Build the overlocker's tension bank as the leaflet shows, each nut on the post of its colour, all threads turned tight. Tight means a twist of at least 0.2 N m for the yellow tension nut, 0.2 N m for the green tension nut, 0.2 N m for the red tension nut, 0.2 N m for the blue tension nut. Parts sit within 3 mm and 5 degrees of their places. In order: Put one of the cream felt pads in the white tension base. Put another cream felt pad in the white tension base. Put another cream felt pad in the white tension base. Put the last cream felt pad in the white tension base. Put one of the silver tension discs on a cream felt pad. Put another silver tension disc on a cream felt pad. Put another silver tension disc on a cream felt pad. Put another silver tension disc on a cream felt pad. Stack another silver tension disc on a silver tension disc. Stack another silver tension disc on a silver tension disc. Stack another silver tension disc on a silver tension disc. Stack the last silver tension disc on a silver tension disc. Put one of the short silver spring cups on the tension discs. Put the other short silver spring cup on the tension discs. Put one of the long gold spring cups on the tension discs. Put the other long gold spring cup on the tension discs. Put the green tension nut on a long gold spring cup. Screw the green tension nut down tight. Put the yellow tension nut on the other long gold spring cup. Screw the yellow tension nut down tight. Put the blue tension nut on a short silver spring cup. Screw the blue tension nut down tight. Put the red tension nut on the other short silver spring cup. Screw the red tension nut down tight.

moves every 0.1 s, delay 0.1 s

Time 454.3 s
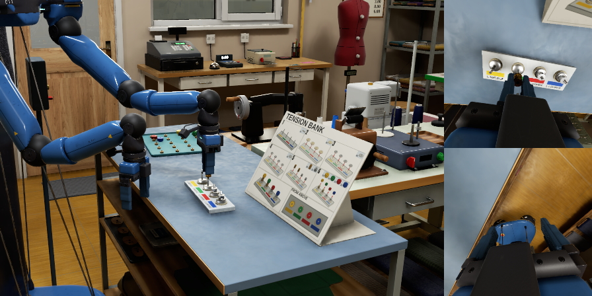C518 R438660613500600500466500406094e363625628 L490651656500600500536500407019e422595697

L500500500
hold
hold
L500501500
L500503500
L500506500
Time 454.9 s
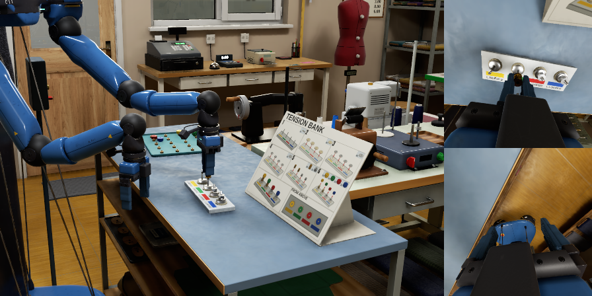C518 R438660613500600500466500406094e363625628 L490652655500600500536500407019e422595697

L499510500
L499513500
L500513500
L500509500
L500505500500500500511
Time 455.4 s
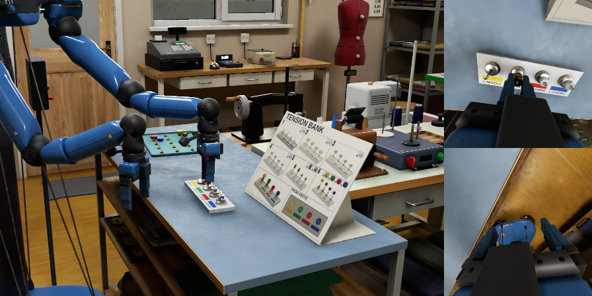C518 R438660613500600500466500406094e363625628 L490658655500600500536500407019e422595697

hold
hold
hold
hold
hold
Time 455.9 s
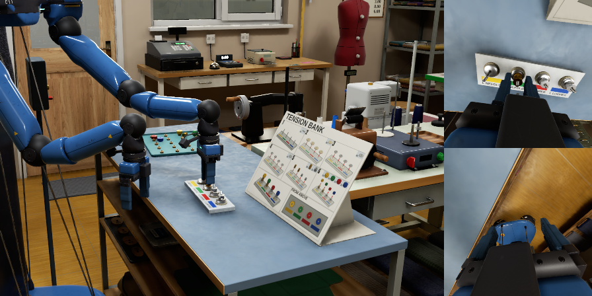C518 R438660613500600500466500406094e363625628 L490659655500600500536500407030e422595697

hold
L500498500
L500495500
L500487501499500499500
L499480502499500498497
L498475511499500498500
L496473522499499498500
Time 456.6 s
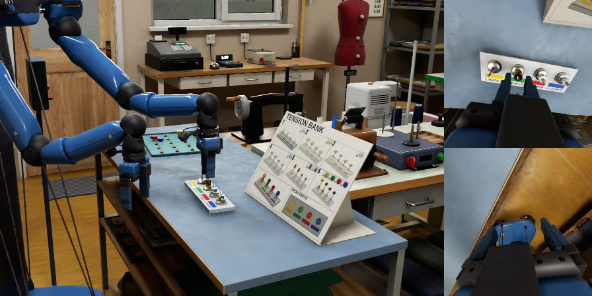C518 R438660613500600500466500406094e363625628 L490652656502600499536498407030e421597698

L493481537499498497500
L491492549499496496500
L490500558499494496500
L490503562500491496500
L489505562501489496500
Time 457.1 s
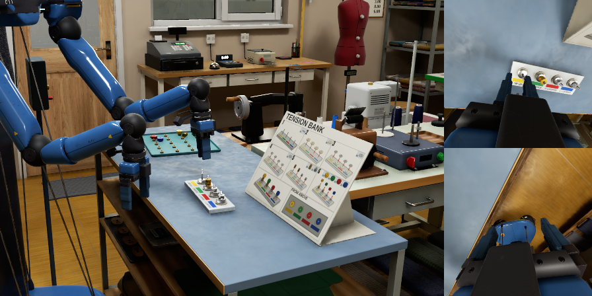C518 R438660613500600500466500406094e363625628 L486645680510599497542493410027e413613711

L489505562502487495500
L489505562502486495500
L489505563502485495500
L489505563503485496500
L488505563503485497500
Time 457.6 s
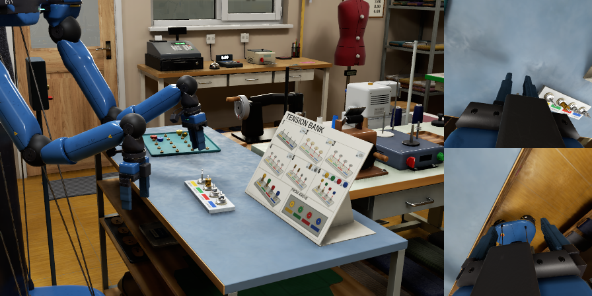C518 R438660613500600500466500406094e363625628 L479648714519598503563490423027e400625727

L488505563503485498500
L488504563503486499500
L488504563504486500500
L487505563504485501500
L487505563503485502500
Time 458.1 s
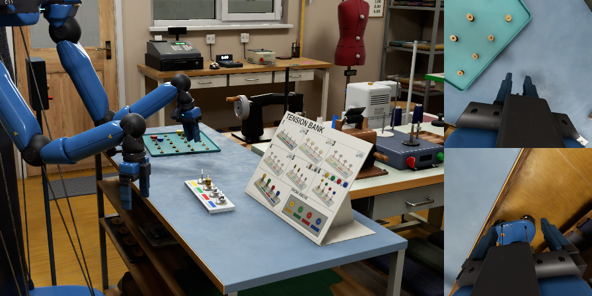C518 R438660613500600500466500406094e363625628 L472650748519597513581492442027e391630738

L487504563502486502500
L487504562502486502500
L487504562502487502500
L487504562501488502500
L487504562501490502500
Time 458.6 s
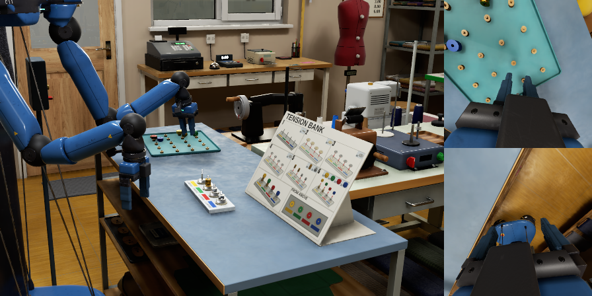C518 R438660613500600500466500406094e363625628 L464653783511597520594496465027e389630747

L488505560501493502500
L489504557500495502500
L489504550499497502500
L491505543
L494506531
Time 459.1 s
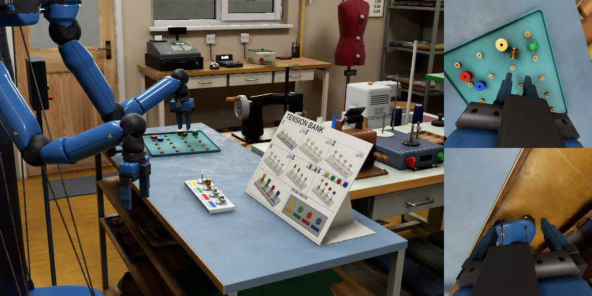C518 R438660613500600500466500406094e363625628 L458655813506598520597499475027e392627759

L496505519
L498504509
L500503503
L500502500500499501500
hold
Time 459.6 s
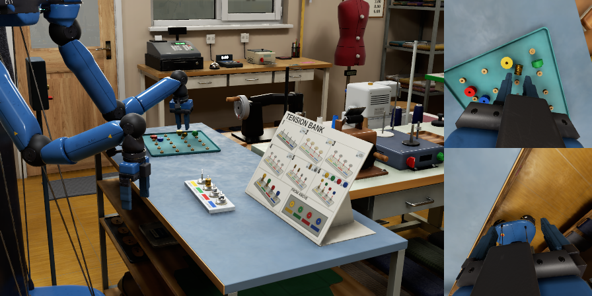C518 R438660613500600500466500406094e363625628 L456658820506598520597500475027e392626763

L500499500500500500500
hold
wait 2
L500502500
L501505500
L500511500
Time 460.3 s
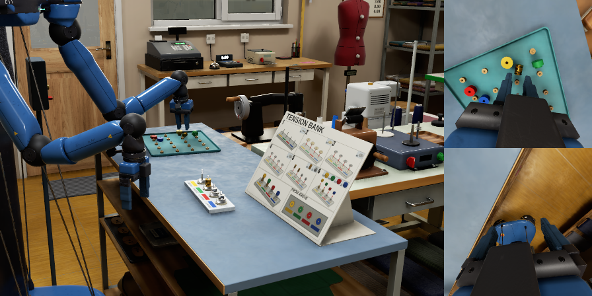C518 R438660613500600500466500406094e363625628 L456658820505598520597500475027e392625763

L500516500
L500516500
L500513499
L500509499
L500505500501501500483
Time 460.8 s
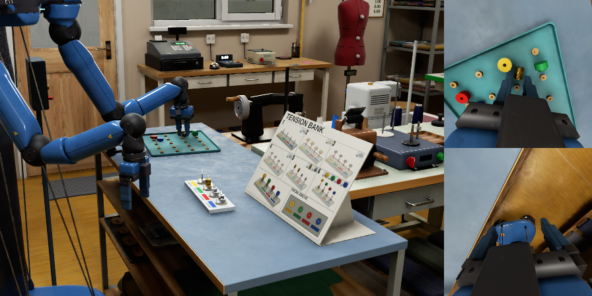C518 R438660613500600500466500406094e363625628 L456665820505598520597500475027e391626762

hold
L499500500500500500500
hold
hold
hold
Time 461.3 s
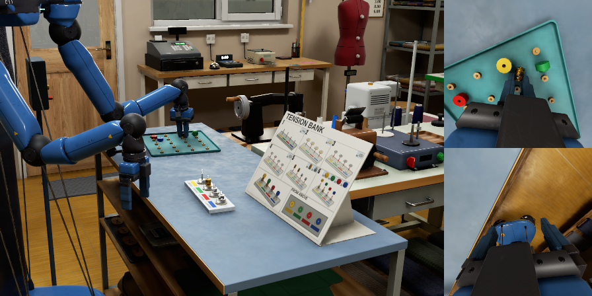C518 R438660613500600500466500406094e363625628 L456667820505598520597500475017e390627762

L500499500500500499500
L501497501504500495500
L502494502508500490500
L502485501508500490500
L502477498506500492500
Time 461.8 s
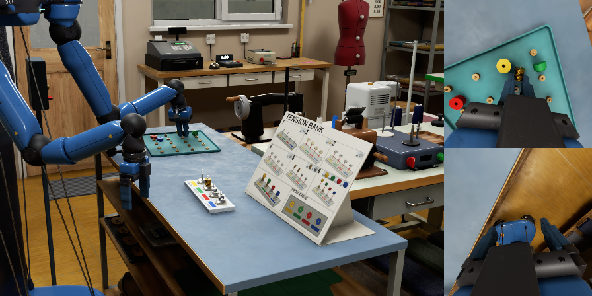C518 R438660613500600500466500406094e363625628 L457665821514595527596493475017e387629759

L504472488503500494500
L506472476500500496500
L508479462496501497500
L510487450492502497500
L512493442487502497500
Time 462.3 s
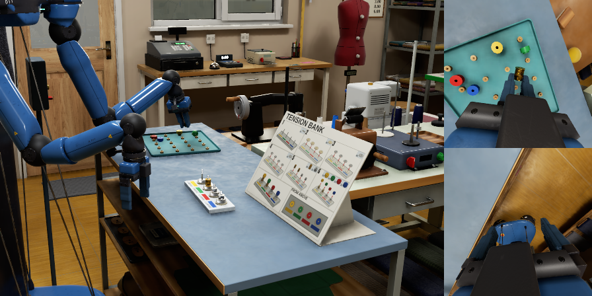C518 R438660613500600500466500406094e363625628 L460652808523593528595484474017e385631755

L512496439482503498500
L512496438478504498500
L512496438475505499500
L512496438473507499500
L511496437472508500500
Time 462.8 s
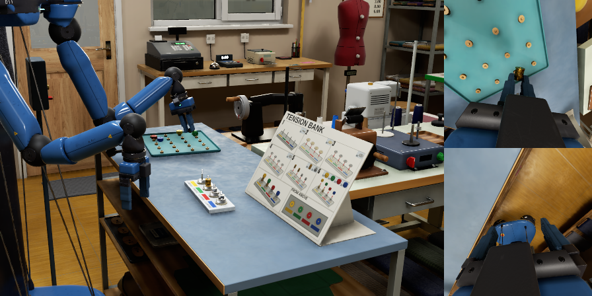C518 R438660613500600500466500406094e363625628 L467649774528596490592471476017e386631751

L511496437471507502500
L510495437471507504500
L509495437471508507500
L509495437471508510500
L509495438471507511500
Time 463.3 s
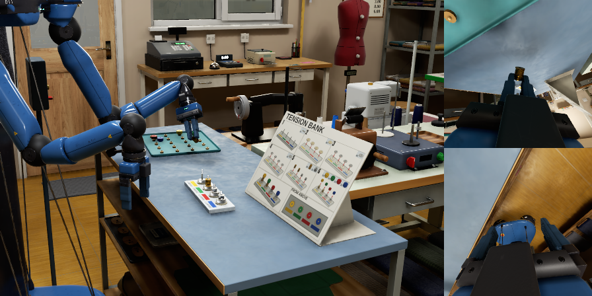C518 R438660613500600500466500406094e363625628 L473647740516578440592466480017e392629750

L508495438472506512500
L508494438473506512500
L509494438473505511500
L509494439476504511500
L509495440480503511500
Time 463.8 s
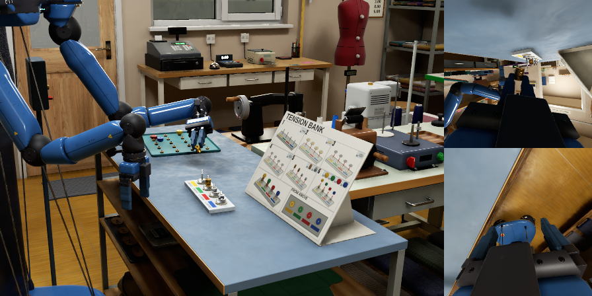C518 R438660613500600500466500406094e363625628 L478645706494540409596477484017e402624746

L509495441485502510500
L509496444490501508500
L509498450495500507500
L507500458498499507500
L505503471500499506500
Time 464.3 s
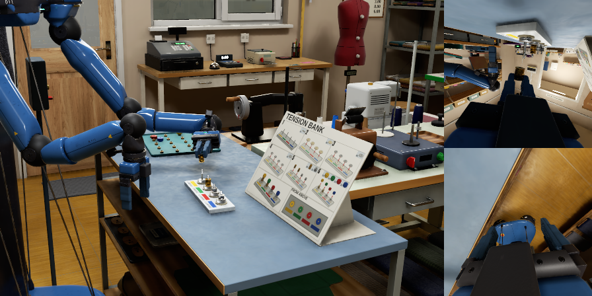C518 R438660613500600500466500406094e363625628 L483643676486519403598490484017e412618737

L504504482502500505500
L502504492503500505500
L501503498502499505500
L499502500501499503500
hold
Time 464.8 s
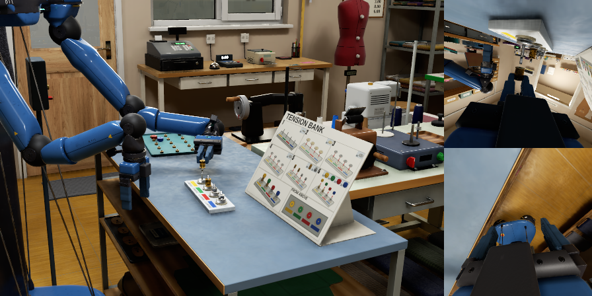C518 R438660613500600500466500406094e363625628 L485645669485520403599500485017e415615732

hold
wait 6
L500500500
L500501500
L500503500
L500504500
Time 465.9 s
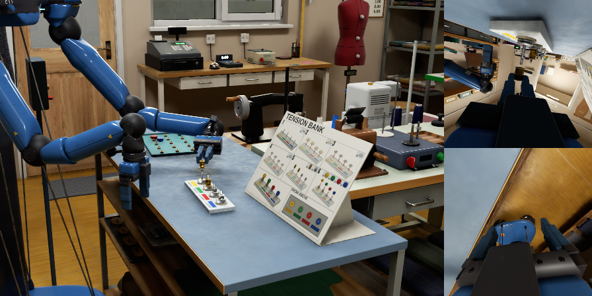C518 R438660613500600500466500406094e363625628 L484645669485521403599500485017e415615732

L500504500
L500504500
L500504500
hold
hold
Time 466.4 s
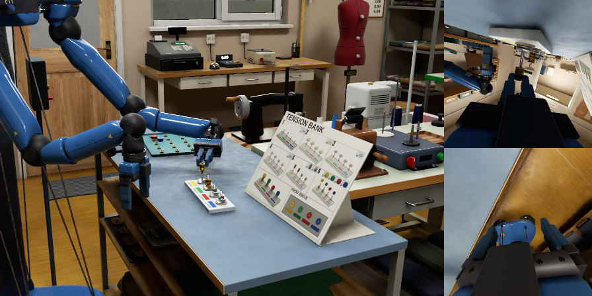C518 R438660613500600500466500406094e363625628 L484647669485521403599500485017e416615732

hold
L499501500
L500503500
L500508500
L500511500
L500513500
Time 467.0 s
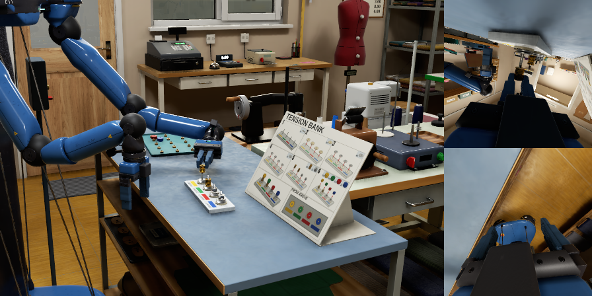C518 R438660613500600500466500406094e363625628 L484649669485521403599500485017e417614732

L500513500
L500509500
L500505500501501500512
hold
L500500500500500500500
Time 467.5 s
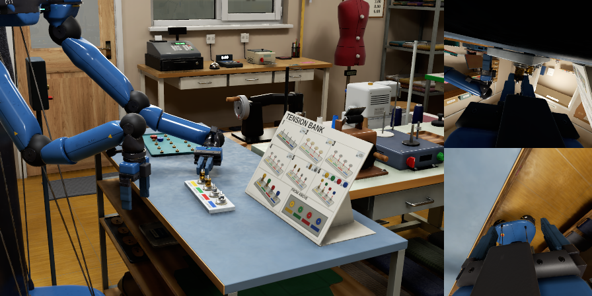C518 R438660613500600500466500406094e363625628 L484655669484521403599500484017e421611732

hold
hold
L500498500
L499495500
L499489500500500499500
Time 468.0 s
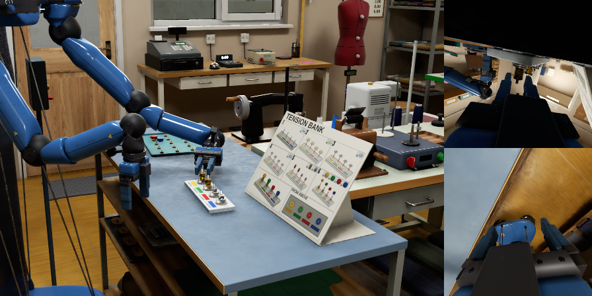C518 R438660613500600500466500406094e363625628 L485655669485521403599500484029e421610732

L499483502499500498500
L499480512499500497500
L498481525499500495508
L497487539499501490500
L495495549500502484500
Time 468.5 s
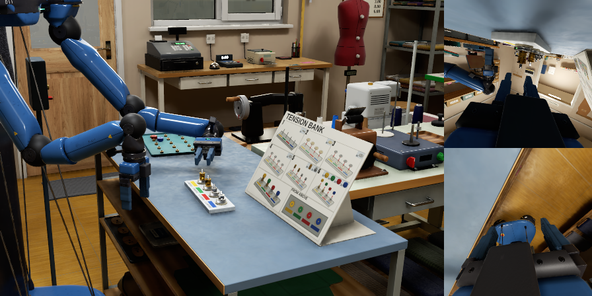C518 R438660613500600500466500406094e363625628 L484646674486521403599495484029e415616735

L495501555503504476500
L495503558505506469500
L495504559507508463500
L495504559509510458500
L495504559511512456500
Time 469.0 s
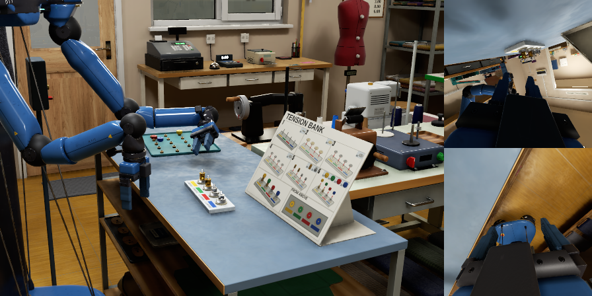C518 R438660613500600500466500406094e363625628 L481646705491534406583450474037e408621746

L496504560513514455500
L496505560515517456500
L496504560517519458500
L497504561519520459500
L497505561521521461500
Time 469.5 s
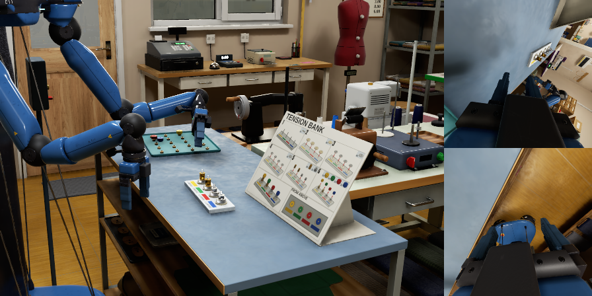C518 R438660613500600500466500406094e363625628 L478649737506559419512419442037e401623755

L496505560522523464500
L496504560523525467500
L495504561524526471500
L495504561524527475500
L495504561524528479500
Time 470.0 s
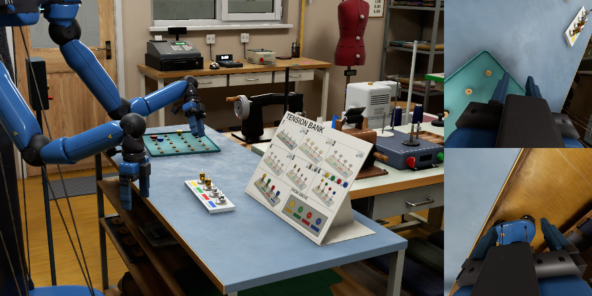C518 R438660613500600500466500406094e363625628 L476651771521579443440464429037e397623763

L495504561523529483500
L494504561520526487500
L494504560516522491500
L494504558511517496500
L495504554507513499500
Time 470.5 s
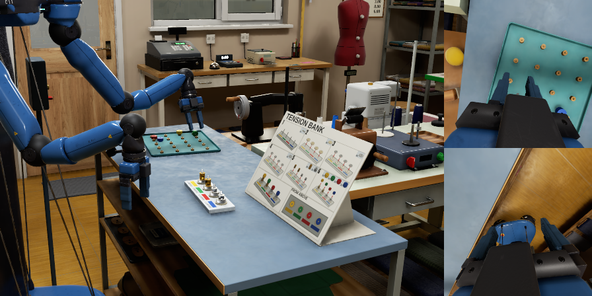C518 R438660613500600500466500406094e363625628 L472653804523590464408509463037e399618774

L496504547503508501500
L496504538500503503500
L497505526498500504500
L497505516498500505500
L498504507498500505500
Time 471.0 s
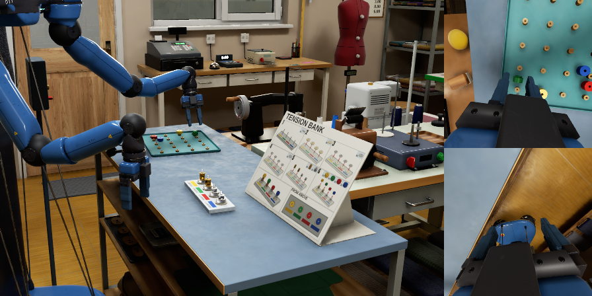C518 R438660613500600500466500406094e363625628 L469656826516592464403507475037e405603789

L499502501497500504500
hold
L500499500500500501500
hold
hold
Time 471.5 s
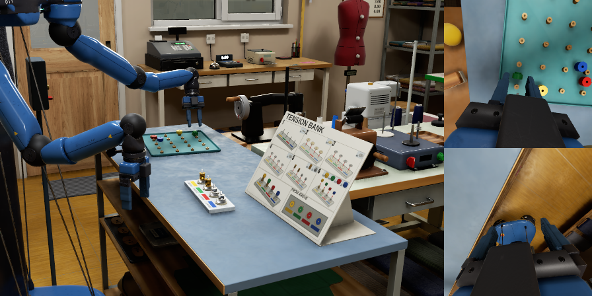C518 R438660613500600500466500406094e363625628 L469657828510591461403500475037e408596793

L500502500
L500506500
L500511500
L499515500500501500500
L500516500
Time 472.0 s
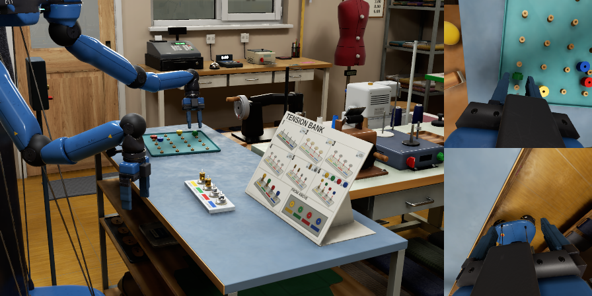C518 R438660613500600500466500406094e363625628 L469660828510591461403500475037e409596793

L500514500
L500508500
L500504500500500500479
hold
hold
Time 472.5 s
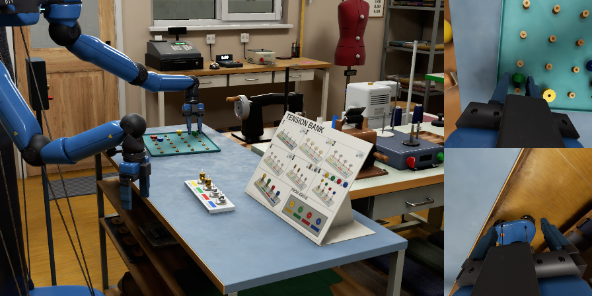C518 R438660613500600500466500406094e363625628 L469666828510591460403500476037e410592795

hold
hold
hold
L500499500500500499500
L500498501502500498500
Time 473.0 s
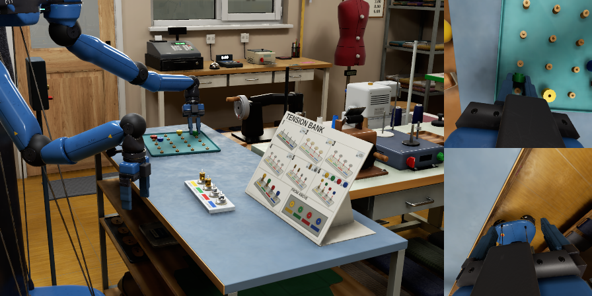C518 R438660613500600500466500406094e363625628 L469666828510591460403500476024e410592795

L500495501503500497504
L500488500503500496500
L501481498503500496500
L502476488502499496500
L503474476501499497500
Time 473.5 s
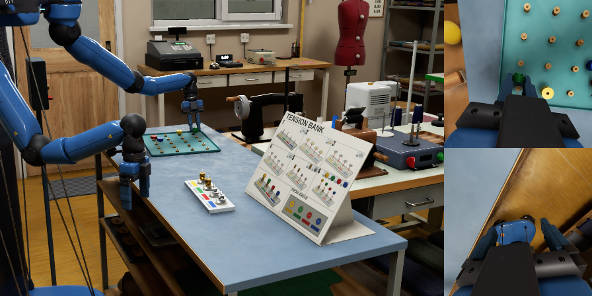C518 R438660613500600500466500406094e363625628 L469661828515593465403507476024e406602790

L505480462500497498500
L507488450497493500500
L507495443494488502500
L508497440491483505500
L508497439487478508500
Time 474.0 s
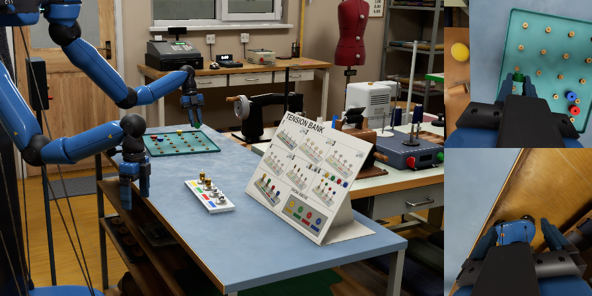C518 R438660613500600500466500406094e363625628 L472652807521592466407509465024e401616776

L507497439484475511500
L507498438481472515500
L508498438480471518500
L507497438480472522500
L506497439480473525500
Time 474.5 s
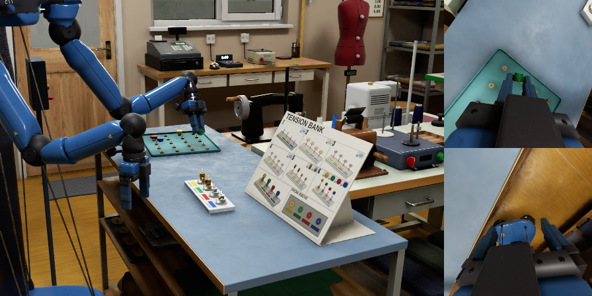C518 R438660613500600500466500406094e363625628 L477650773521584450436474428024e399623763

L506497439480473529500
L506497438481474532500
L506497438483475534500
L506497438484476535500
L506496439486477537500
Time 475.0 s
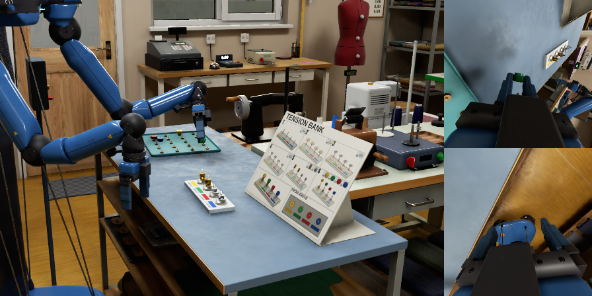C518 R438660613500600500466500406094e363625628 L480649740508571430502430429024e402623754

L506496439487478538500
L506496439489479539500
L506496439491480540500
L507495439493482539500
L506495439494484537500
